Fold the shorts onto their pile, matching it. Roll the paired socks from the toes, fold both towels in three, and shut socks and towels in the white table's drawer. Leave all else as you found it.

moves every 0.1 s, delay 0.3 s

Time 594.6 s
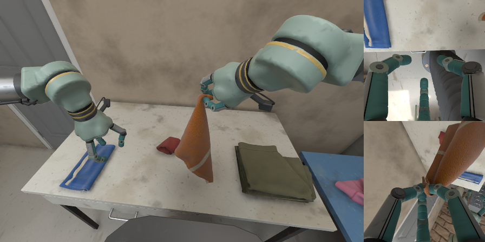C542 R520561343470567568419519445001t500495646i506511647m492499646e607531300 L443604331506600506592492538056t500536647i531482646m469482646e377538296 E506542

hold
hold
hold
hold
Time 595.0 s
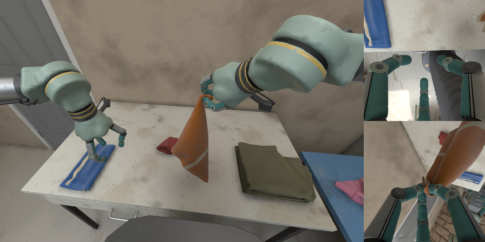C542 R520561343470567568419519445001t500495646i506511647m492499646e607531300 L443604331506600506592492538056t500536647i531482646m469482646e377538296 E506542

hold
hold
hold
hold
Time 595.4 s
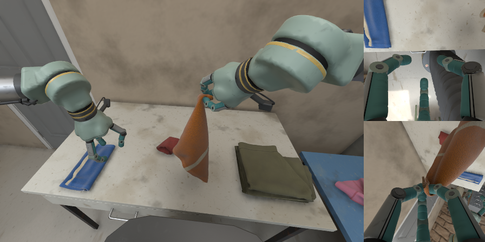C542 R520561343470567568419519445001t500495646i506511647m492499646e607531300 L443604331506600506592492538056t500536647i531482646m469482646e377538296 E506542

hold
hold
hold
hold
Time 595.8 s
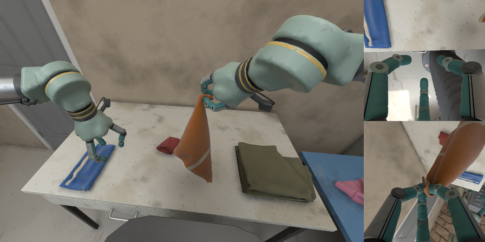C542 R520561343470567568419519445001t500495646i506511647m492499646e607531300 L443604331506600506592492538056t500536647i531482646m469482646e377538296 E506542

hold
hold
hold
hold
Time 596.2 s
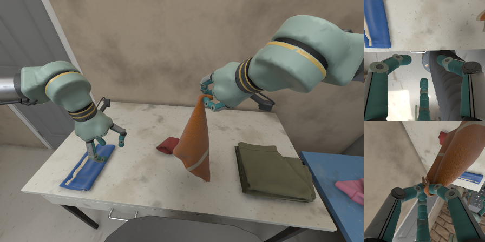C542 R520561343470567568419519445001t500495646i506511647m492499646e607531300 L443604331506600506592492538056t500536647i531482646m469482646e376538296 E506542

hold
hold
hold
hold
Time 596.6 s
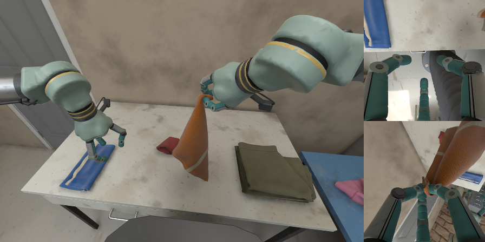C542 R520561343470567568419519445001t500495646i506511647m492499646e607531300 L443604331506600506592492538056t500536647i531482646m469482646e376538296 E506542

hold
R502499498500497500500 L502500499501502499500
R502499499500495500500 L502501500502503497500
R503499499500492500500 L503503501504505495500
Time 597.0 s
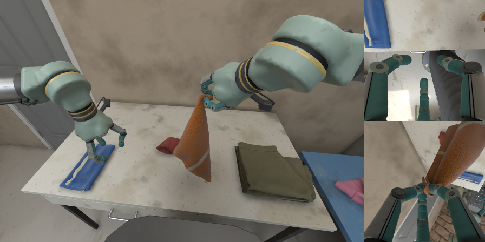C542 R520561343470567568419519445001t500495646i506511647m492499646e607531300 L443604331506600506592492538056t500536647i531482646m469482646e376538296 E506542

R503498499500490500500 L503504501505506494500
R504499499500488500500 L503505502505508493500
R504499499500487501500 L503506502506509492500
R504500499500486501500 L504507503506510491500
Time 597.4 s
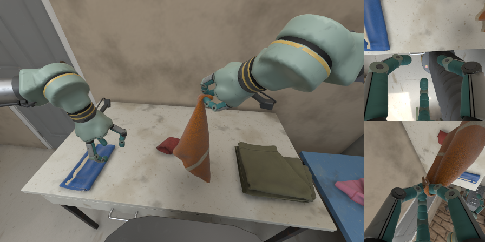C542 R520561343466567566422519441001t500495646i505511647m492499646e609533299 L443604332510599507593488535056t500536647i531482646m469482646e376539295 E506542

R504500499500485501500 L504508503507510490500
R504500500500484500500 L504508504508511489500
R504500500501483500500 L504509504508512489500
R504500500501483500500 L504510504509513488500
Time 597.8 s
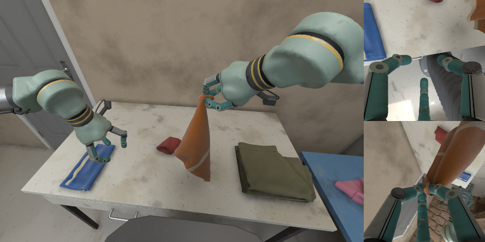C542 R521561343456567560432519429001t500495646i505511647m492499646e614538297 L444607333520597512594477524056t500536647i531482646m469482646e372544291 E506542

R504500500500482501500 L505510504509513488500
R505500500500482501500 L505511505509513487500
R504500500500482501500 L505511505510514487500
R504500500500482500500 L505512505510515486500
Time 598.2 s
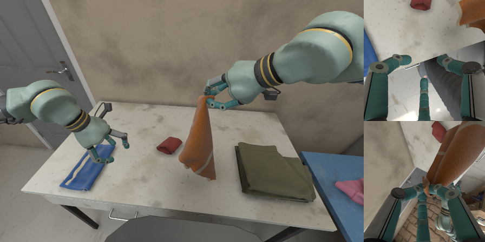C542 R522562343446567551446519418001t500495646i505511647m492499646e618543294 L446610335534592517593464508056t500536647i531482646m469482646e368549286 E506542

R504501500500481500500 L505512505510515486500
R504501500500481500500 L505512506510515486500
R504501500500481500500 L505512506510514486500
R504502500500482500500 L505512506510514487500
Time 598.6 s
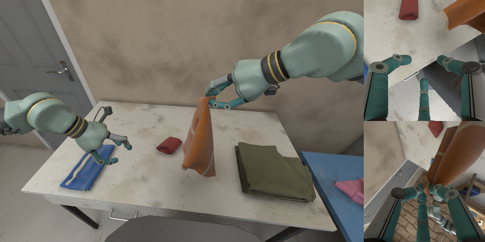C542 R523562343437567540463519409001t500495646i505511647m492499646e620547293 L448614337550585519587451490056t500536647i531482646m469482646e365554281 E506542

R503502500500482500500 L505512506509514487500
R503502500500483500500 L505511505509513487500
R503502500500484501500 L505511506509513487500
R503502499500484501500 L505510506509512488500
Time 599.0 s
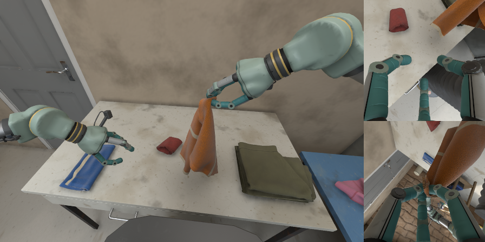C542 R523563343431567527481519404001t500495646i505511647m492499646e620550293 L450618339564574518576441472056t500536647i531482646m469482646e364558279 E506542

R502502499500485500500 L505510506509512488500
R502502499500486500500 L505509505509512489500
R502503500500487500500 L505509504508511489500
R502503500500488500500 L504508504507510491500
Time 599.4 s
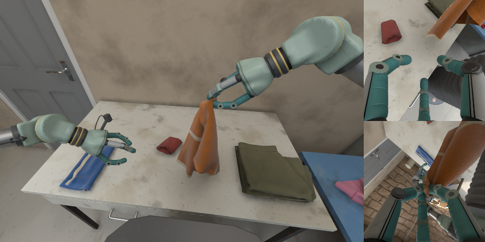C542 R524564343427567516496519402001t500495646i504511647m492499646e619551294 L451621341575565515564435459056t500536647i531482646m469482646e364561279 E506542

R502503499500489500500 L504508503506509491500
R501504499500490500500 L504506503506508493500
R501506499500490500500 L504505502505507493500
R501509499500491500500 L503504502505506495500
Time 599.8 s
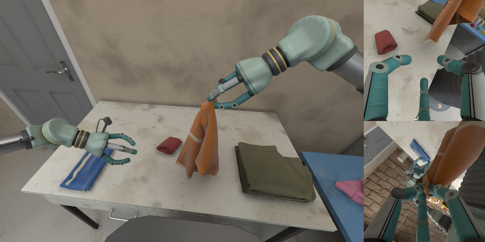C542 R524566343426567504511519402001t500495646i504511647m492499646e617552297 L453624343583554510550432446056t500536647i531482646m469482646e366567282 E506542

R501511499500491500500 L502503501503505496500
R501514499500492500500 L502501500502503497500
R501515499501492500500
R501515499501493500500
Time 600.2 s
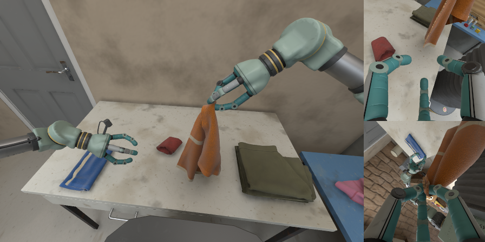C542 R524568343426567497521519404001t500495646i504511647m492499646e615554298 L454626343587548506542432439056t500536647i531482646m469482646e368570284 E506542

R501514498500494500500
R501512498500495500500
R500509499500496500500
R500506499
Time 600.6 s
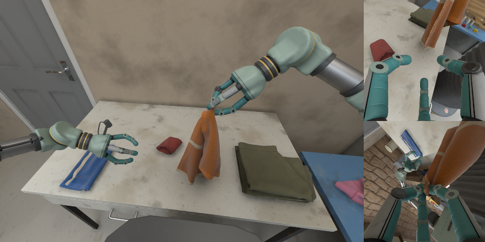C542 R524573343426567492528519406001t500495646i504511647m492499646e614555299 L454626343588547506540432438056t500536647i531482646m469482646e368571284 E506542

hold
R501500498
hold
hold
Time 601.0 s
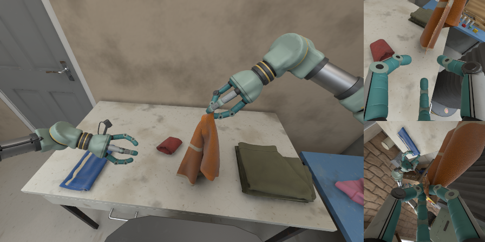C542 R524576343427567489532519407001t500495646i504511647m492499646e613557300 L454626343588547506540432438056t500536647i531482646m469482646e368571284 E506542

hold
hold
hold
hold
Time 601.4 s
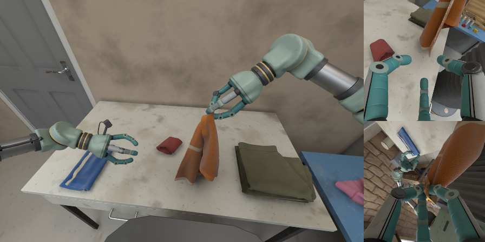C542 R524576343427567489532519407001t500495646i504511647m492499646e613557300 L454626343588547506540432438056t500536647i531482646m469482646e368571284 E506542

hold
hold
hold
hold
